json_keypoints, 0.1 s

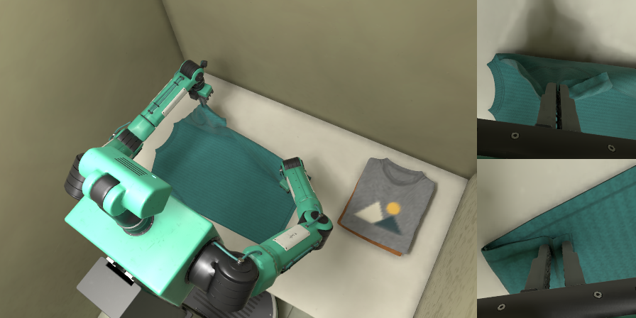R 578 -80 17, 0 0 -100, -98 18 0, 15. L 635 403 220, 1 0 -100, 10 -99 0, 3. Base. Camera 6 -495 1792, 28 35 -89, 58 -80 -13
{"right": {"points": [577.9, -79.8, 136.8, 595.7, -83.1, 16.9, 561.2, -76.7, 16.8]}, "left": {"points": [634.3, 403.4, 339.8, 636.3, 391.6, 219.8, 634.0, 414.4, 219.7]}, "base": [0.0, 0.0, 0.000]}

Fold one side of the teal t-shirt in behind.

{"right": {"points": [578.1, -80.0, 136.8, 595.9, -83.3, 16.9, 561.7, -77.0, 16.7]}, "left": {"points": [634.7, 403.3, 339.6, 636.5, 393.1, 219.6, 634.4, 413.0, 219.6]}}
